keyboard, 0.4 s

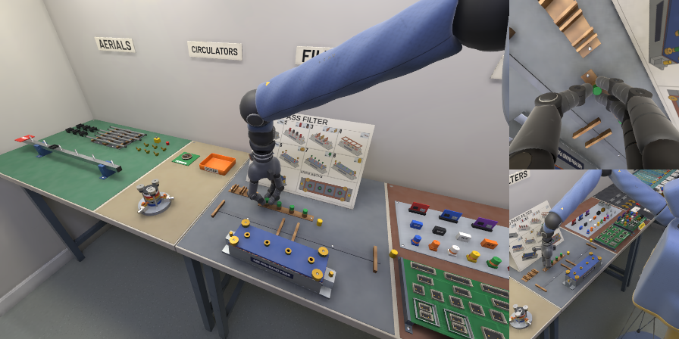R 39 541 598, 7 100 4, 89 -8 44, 3, tips 0 -13 177, 15 12 178, -15 12 178. Camera 577, 0 57 82, 100 0 0

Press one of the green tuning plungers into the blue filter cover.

> a1 r45 s2 e3 x3
